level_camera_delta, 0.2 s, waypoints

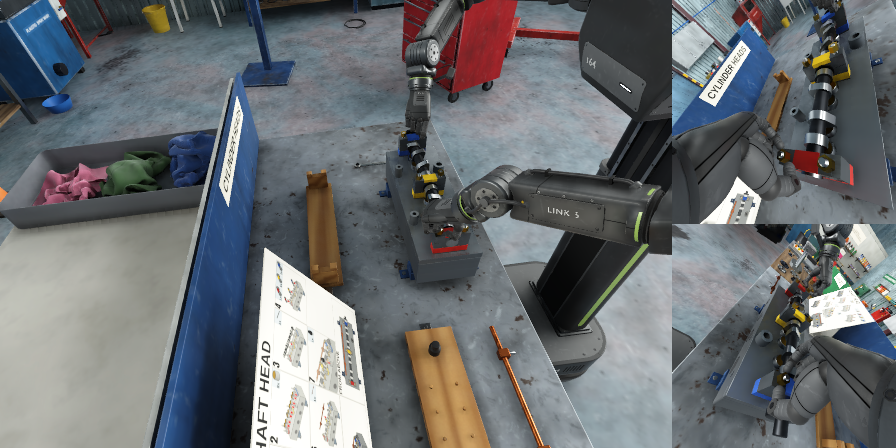R 184 595 872, 0 100 2, -16 2 -99, 11, tips 15 23 91, 15 55 91, 6 37 56, -9 35 49, -18 34 44. L 166 595 511, 2 100 -2, 74 -3 -67, 11, tips 15 -22 91, 14 -56 91, 5 -37 55, -8 -35 49, -18 -35 44. Base. Camera 773, -6 73 68, 100 9 0

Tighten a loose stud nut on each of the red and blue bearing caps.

R501498496498431500495t500505500i500495500m500499507r500498505l501498506 L498498499500430503495t500495500i500504501m500501508r500502506l500502506 B500500500
